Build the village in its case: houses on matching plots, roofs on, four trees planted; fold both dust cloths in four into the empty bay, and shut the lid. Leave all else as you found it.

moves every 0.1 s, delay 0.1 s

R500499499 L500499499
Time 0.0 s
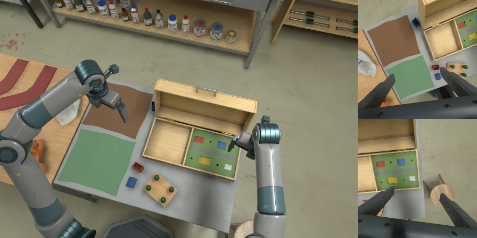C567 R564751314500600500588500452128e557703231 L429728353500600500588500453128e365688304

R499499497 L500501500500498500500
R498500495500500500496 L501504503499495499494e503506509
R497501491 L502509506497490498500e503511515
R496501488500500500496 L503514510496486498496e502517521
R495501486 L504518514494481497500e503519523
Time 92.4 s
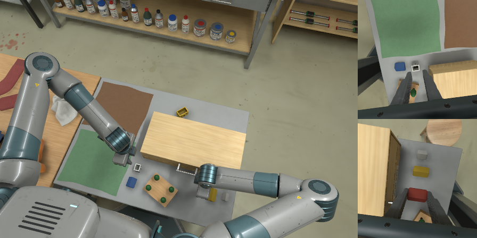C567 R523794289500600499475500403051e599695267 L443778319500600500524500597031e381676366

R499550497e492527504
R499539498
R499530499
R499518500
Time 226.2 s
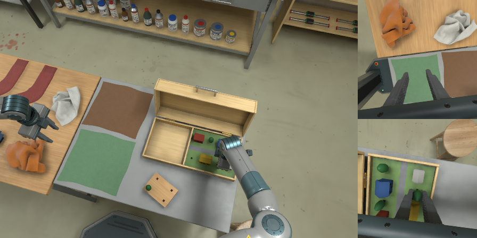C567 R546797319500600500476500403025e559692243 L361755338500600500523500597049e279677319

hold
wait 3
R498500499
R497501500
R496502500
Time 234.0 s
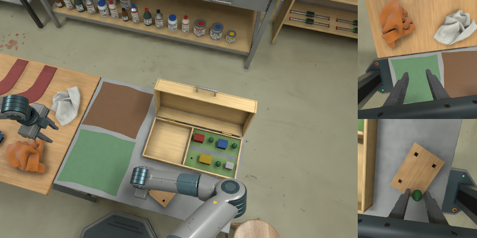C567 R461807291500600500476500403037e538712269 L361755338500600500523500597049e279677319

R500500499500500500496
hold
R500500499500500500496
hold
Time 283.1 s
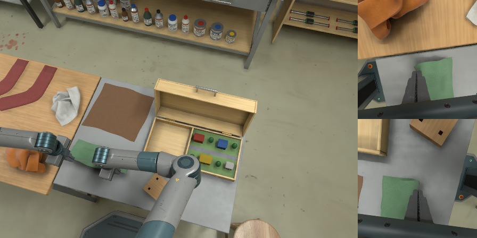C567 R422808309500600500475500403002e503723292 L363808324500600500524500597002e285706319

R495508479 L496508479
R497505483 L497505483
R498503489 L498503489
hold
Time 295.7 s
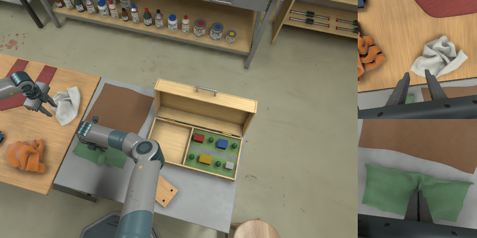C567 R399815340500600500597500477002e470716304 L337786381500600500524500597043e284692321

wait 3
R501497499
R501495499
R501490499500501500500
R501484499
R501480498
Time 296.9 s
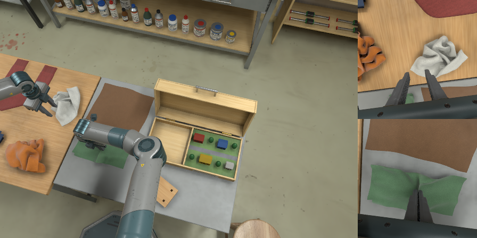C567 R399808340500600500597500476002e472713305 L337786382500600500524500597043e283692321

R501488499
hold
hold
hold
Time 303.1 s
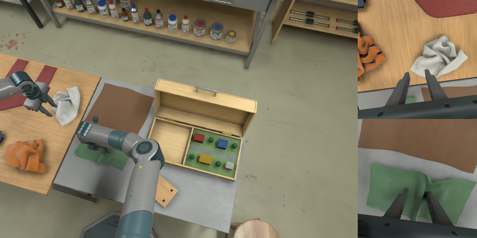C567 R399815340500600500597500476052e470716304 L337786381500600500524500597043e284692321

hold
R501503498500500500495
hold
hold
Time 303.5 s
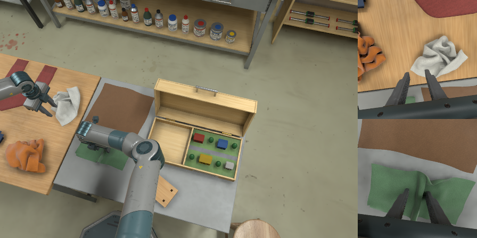C567 R399815340500600500597500476047e470716304 L337786381500600500524500597043e284692321

hold
R501503499500500500493
hold
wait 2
R502502498500500500493
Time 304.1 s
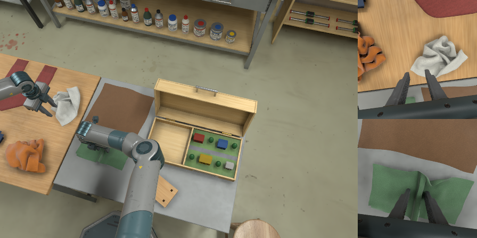C567 R399815340500600500597500476041e470716304 L337786381500600500524500597043e284692321

hold
R501503498
hold
R501503498500500500495
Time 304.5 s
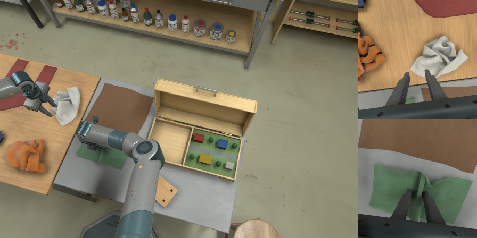C567 R399815341500600500597500476034e470716304 L337786382500600499524500597043e284692321

hold
hold
hold
R501503498500500500493
hold
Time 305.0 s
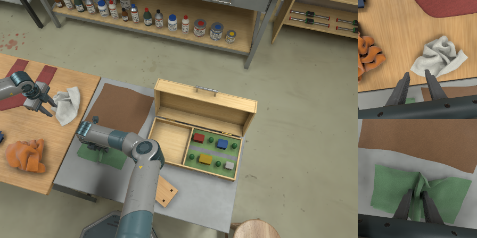C567 R399815340500600500597500476023e470716304 L337786381500600500524500597043e284692321

hold
hold
R501503498499500500494
hold
hold
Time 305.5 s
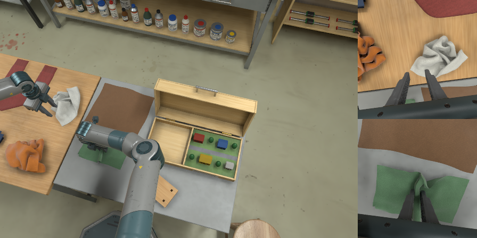C567 R399815340500600500597500476017e470716304 L337786381500600500524500597043e284692321

hold
R501503498500500500493
hold
hold
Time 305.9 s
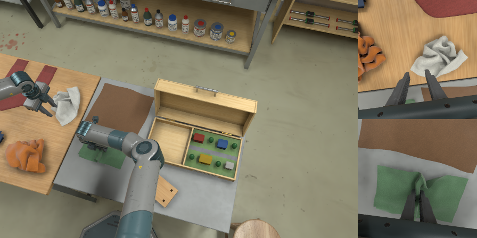C567 R399815340500600500597500476011e469716304 L337786381500600500524500597043e284692321

hold
R501503499500500500496
hold
R501503499500500500503
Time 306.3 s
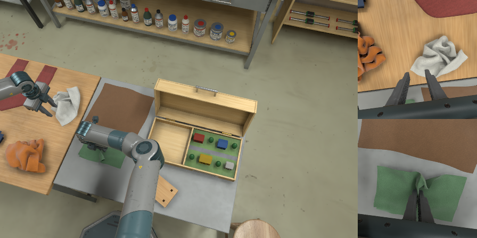C567 R399815340500600500597500476006e469716304 L337786381500600500524500597043e284692321

hold
R501502498500500500495
hold
R501503498
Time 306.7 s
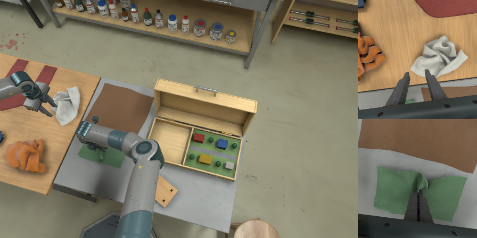C567 R399815340500600500597500476003e469716304 L337786382500600499524500597043e284692321

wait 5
R501497499
R501495499
R501489499
R501483499500501500500
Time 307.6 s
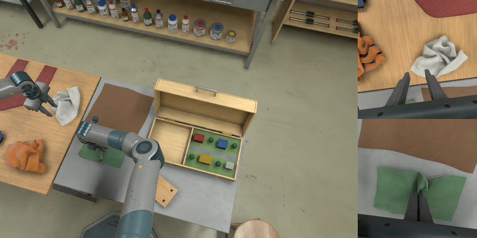C567 R399814341500600500597500476003e470716304 L337787382500600499524501597043e284692321

R501477498
R500474498
R500474498
R500474499
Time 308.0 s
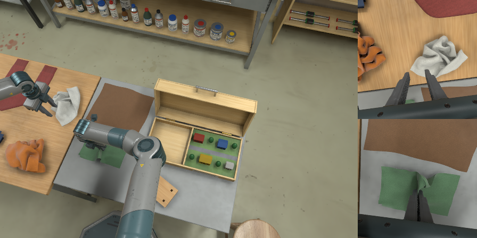C567 R399808340500600500597500475003e471713305 L337786381500600500524500597043e283692321

R501477499
R501480499 L501499499
R501484499
R501488499499500501500
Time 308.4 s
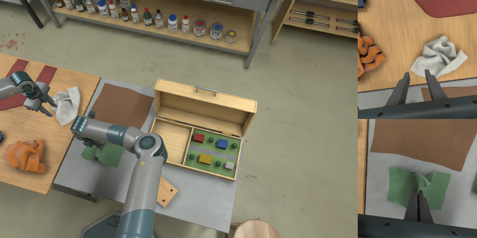C567 R399801341501600500597500475003e473708306 L337786382500600499524500597043e283692321

R500492498
hold
hold
hold
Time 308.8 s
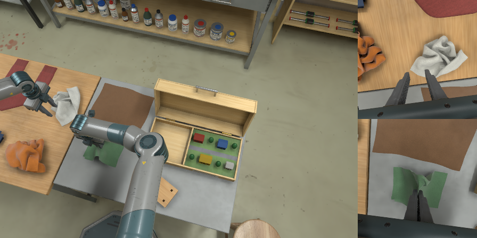C567 R399799340500600499597500475003e474707307 L337786382500600499524500597043e284692321

hold
R501492499
R502485500501500500500
R504475501
R505467501
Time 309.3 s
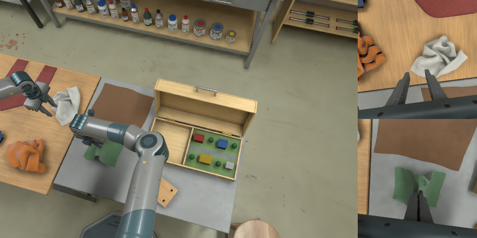C567 R399796341500600500597500475003e475705307 L337786382500600499524501597043e284692321

R507460501
R509455502
R514455504
R521458507
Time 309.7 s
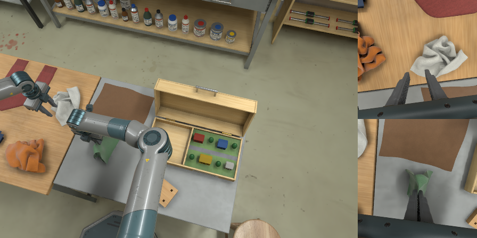C567 R402783342500600500597500475003e478697308 L337786382500600499524500597043e284692321

R530467510
R538476513
R543487514
R546494515
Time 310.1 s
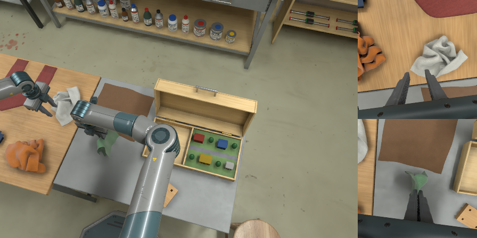C567 R410775345500600500597500475003e484692308 L337786382500600499524500597043e284692321

R547498516
R547500516
R547501516501500499500
R547501516
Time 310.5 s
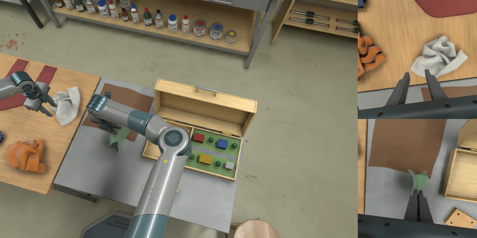C567 R426775351500600500597500476003e496691305 L337786382500600499524500597043e283692321

R546501516
R543501515
R539500513
R533500511
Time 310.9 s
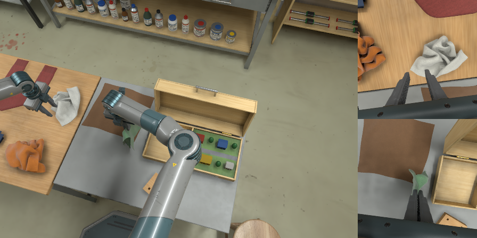C567 R437775356500600500597500476003e501690303 L337786382500600499524500597043e283692321

R527500508
R520500506
R513500503
hold
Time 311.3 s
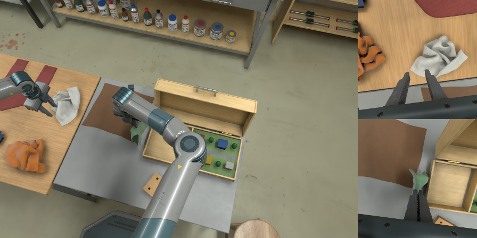C567 R446776359500600500597500475003e506690301 L337786382500600499524500597043e283692321

R503499499
hold
hold
hold
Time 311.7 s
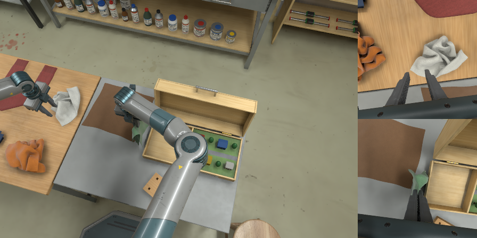C567 R446776359500600501597500476003e506690300 L337786382500600499524500597043e283692321

R505501498
R509504496
R516507495500500501500
R520510493
R525512492
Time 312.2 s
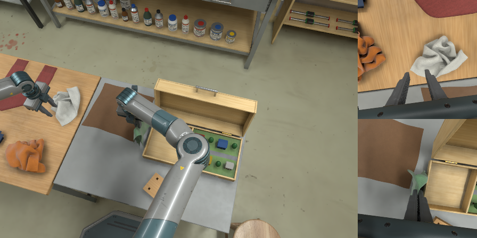C567 R449777359500600500597500476003e508691300 L337786382500600499524500597043e283692321

R528514492500500501500
R530515491500500502500
R531515491501500504500
R531515491501500505500
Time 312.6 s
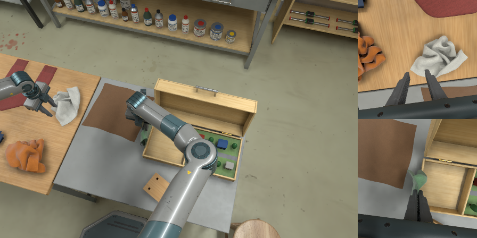C567 R458782356498600500597502475003e516694295 L337786382500600499524500597043e283692321

R531515490501500505500
R530514491502501506500
R530515491502501506500
R529516491502500507500
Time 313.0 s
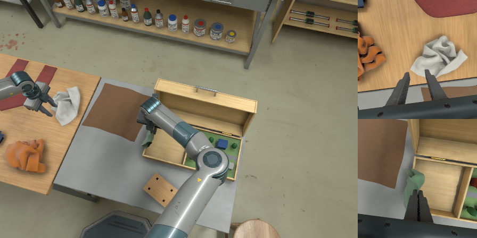C567 R467787354493600502597507475003e522696290 L337786382500600499524500597043e283692321

R528517491502500507500
R528518491502500507500
R528518491502500507500
R527518492502500508500
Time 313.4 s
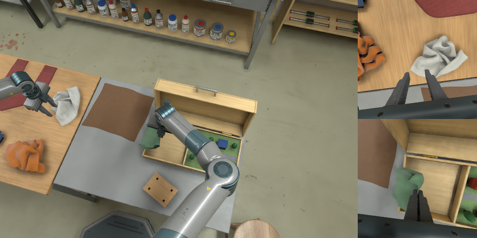C567 R475792352486599503596515475003e530700283 L337786382500600499524500597043e283692321

R526519492503500508500
R527519492503500509500
R525520492503500509500
R524520493503500508500
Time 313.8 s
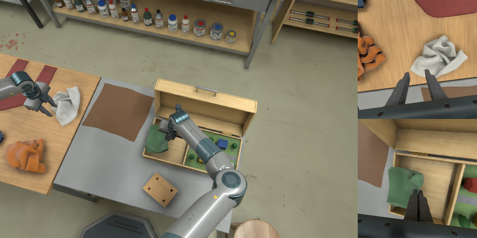C567 R483798350477597506594524476003e536705275 L337786382500600499524500597043e283692321

R521521493502500507500
R516520494502500506500
R513518495502501505500
R510515497502500504500
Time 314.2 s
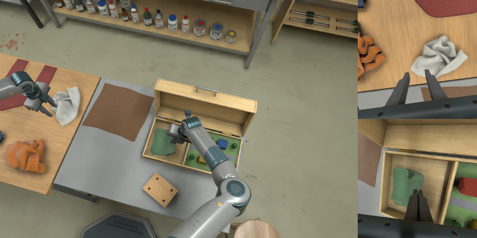C567 R489805348470595508592531477003e539709269 L337786382500600499524500597043e283692321

R507511497501500503500
R504507498
hold
hold
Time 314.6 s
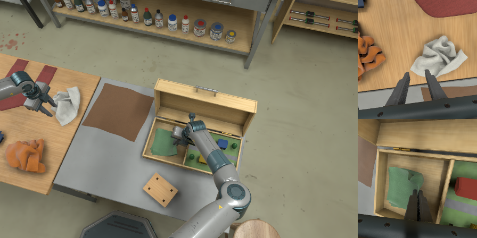C567 R492809348467594508591534477003e540713267 L337786382500600499524500597043e283692321

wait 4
R499499499
hold
hold
R499499499500500500513 L500499499500500500473
hold
hold
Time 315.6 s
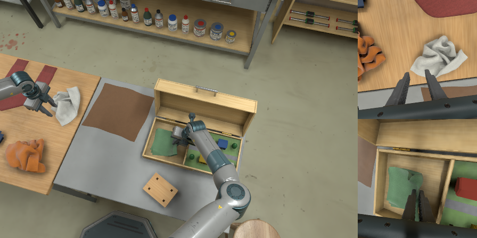C567 R491809348467594508591534477016e540713267 L337786382500600499524501597022e283692321

hold
R504498498500500500504 L502499499
R511497496 L504498501
R519492494500500500505 L508498503
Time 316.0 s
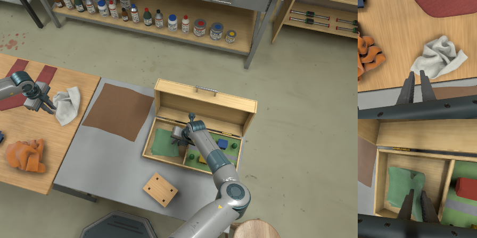C567 R492809348467594508591534477020e540713267 L338786382500600499524501597016e284692321

R524483493500500499500 L512498505501501500503
R523471494499501497505 L515498506501501500504
R517459495499502495500 L517498507
R505457498497507493504e507471505 L519498508
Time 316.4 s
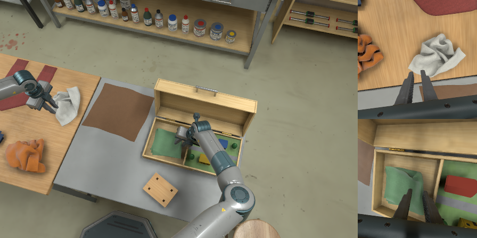C567 R498805346468594508591534477030e543710264 L340786383500600500525500597020e286692323

R491463503496512492500e499473514 L520498509500501500500
R478473507494517491500 L520498510500501500504
R470481510494520491500 L520498510
R466485511494522490505 L520499510500501500500
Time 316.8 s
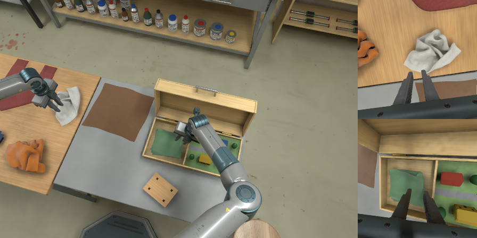C567 R496793347477597508590524464034e543701269 L347786387500600500526500597024e293693327

R466487512494522490500 L520498509
R465487511494522490503 L520498509501501500504
R465487511494522491500 L520498508
R465487511494523491500 L520498509501501500500
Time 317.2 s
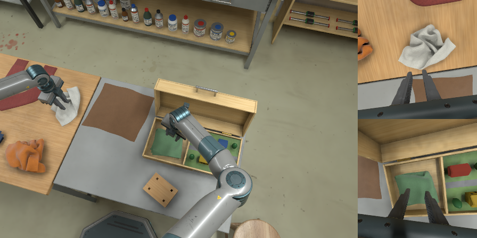C567 R487789351488599505582513445042e537698276 L352786390500600500527500596028e297693329

R465488512495523492500 L521498509
R464490513496524494500 L521498509500501500503
R464492515497524496500 L521498509
R464495516498525497503 L520498509500501500500
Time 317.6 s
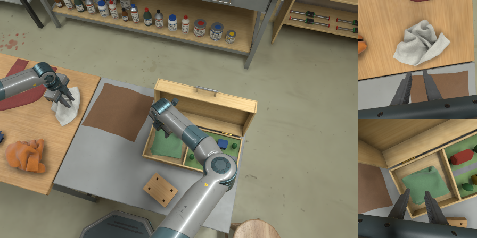C567 R475786355498600501565502424042e524696289 L359786393500600500528500596031e305694332

R464496517499525499500 L521497509
R464497518500525499500 L520497509501501500504
R464497518500525500500 L521497509
R464498518500524500500 L521498509501501500500
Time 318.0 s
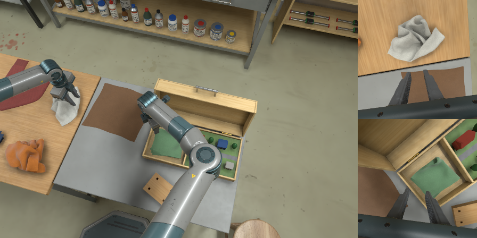C567 R465785360500600500545500411045e516697294 L365785396500600500528500596035e310694334

R464498518500524500500 L521498509
R464498519501525500500 L521498509500501500504
R464497519501525500500 L521498509
R465497519501525500500 L521498509500502501500
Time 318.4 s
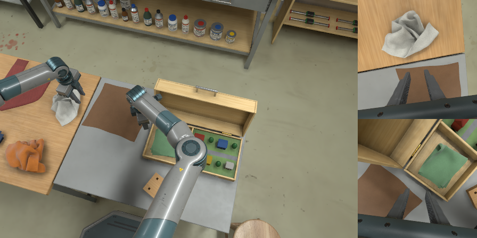C567 R454784366500600499520499402045e505698300 L371785399500600500529500596039e317695336

R465497519501525500500 L520498509
R471498522501524500500 L520498508501501500504
R479498527501523500500 L519497508501501500500
R489499531501520500500 L518498507
